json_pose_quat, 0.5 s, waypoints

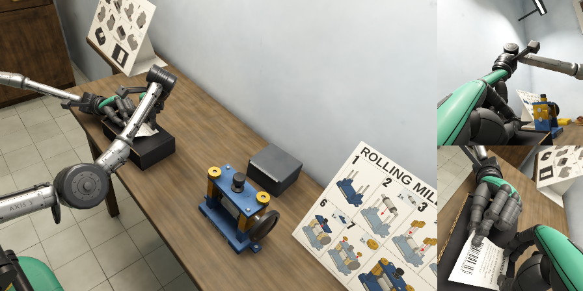R 663 -70 903, -5 -10 -99, 30 95 -11, 28, tips 15 25 124, 24 68 125, 6 69 125, -10 40 66, -21 39 60. L 599 -45 918, -8 -96 -27, -47 28 -84, 0, tips 15 -39 123, 17 -49 125, 6 -45 63, -10 -43 56, -22 -42 51. Base. Camera 236 -738 1559, 54 48 -69, 71 -70 7
{"right": {"position": [0.663, -0.070, 0.903], "rotation": [0.015, -0.155, -0.987, 0.051], "gripper": 0.028, "thumb": [0.015, 0.025, 0.124], "index": [0.024, 0.068, 0.125], "middle": [0.006, 0.069, 0.125], "ring": [-0.010, 0.040, 0.066], "little": [-0.021, 0.039, 0.060]}, "left": {"position": [0.599, -0.045, 0.918], "rotation": [0.175, 0.169, -0.780, 0.576], "gripper": 0.000, "thumb": [0.015, -0.039, 0.123], "index": [0.017, -0.049, 0.125], "middle": [0.006, -0.045, 0.063], "ring": [-0.010, -0.043, 0.056], "little": [-0.022, -0.042, 0.051]}, "base": [0.000, 0.000, 0.000]}

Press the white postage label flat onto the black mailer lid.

{"right": {"position": [0.662, -0.072, 0.893], "rotation": [0.006, -0.154, -0.988, 0.001], "index": [0.024, 0.070, 0.126], "middle": [0.006, 0.068, 0.125]}, "left": {"position": [0.599, -0.045, 0.917], "rotation": [0.172, 0.172, -0.780, 0.577], "thumb": [0.019, -0.047, 0.120], "index": [0.018, -0.042, 0.122], "middle": [0.006, -0.044, 0.063], "ring": [-0.010, -0.044, 0.055], "little": [-0.022, -0.042, 0.050]}}
